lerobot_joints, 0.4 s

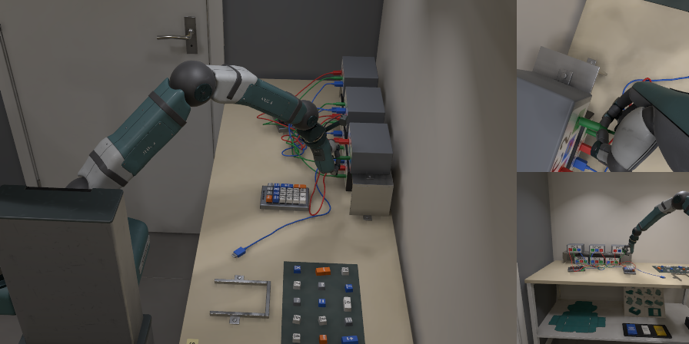R joints 53 46 81 27 148, 491 -567 131, 74 -46 -49, -54 1 -84, 0, tips 16 38 105, 19 52 107, 7 44 63. Torso joints 665. Base. Camera -986 -428 1184, 80 5 -60, 6 -100 0
{"j1.pos": 53.2, "j2.pos": 45.9, "j3.pos": 80.9, "j4.pos": 26.7, "j5.pos": 147.6, "grip.pos": 0, "thumb_x.pos": 16.3, "thumb_y.pos": 38.0, "thumb_z.pos": 104.8, "index_x.pos": 19.3, "index_y.pos": 52.1, "index_z.pos": 107.0, "middle_x.pos": 6.7, "middle_y.pos": 44.3, "middle_z.pos": 63.3, "t1.pos": 664.8, "forward.pos": 0.0, "left.pos": 0.0, "turn_left.pos": 0.0}

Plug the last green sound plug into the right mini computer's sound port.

{"j1.pos": 53.6, "j2.pos": 47.0, "j3.pos": 78.5, "j4.pos": 27.9, "j5.pos": 147.2, "grip.pos": 0, "thumb_x.pos": 21.5, "thumb_y.pos": 60.4, "thumb_z.pos": 89.0, "index_x.pos": 24.2, "index_y.pos": 30.4, "index_z.pos": 88.9, "middle_x.pos": 6.7, "middle_y.pos": 44.4, "middle_z.pos": 63.4, "t1.pos": 664.9, "forward.pos": 0.1, "left.pos": 0.0, "turn_left.pos": 0.2}
